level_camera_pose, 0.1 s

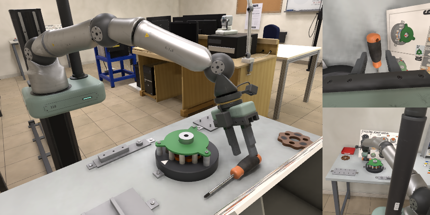R 195 339 466, 24 89 -38, 48 -45 -75, 42. Base. Camera 389, -2 40 92, 100 6 0
R549585366524589462548455425042 B500500500

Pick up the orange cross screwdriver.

R549586366524589462548455425042
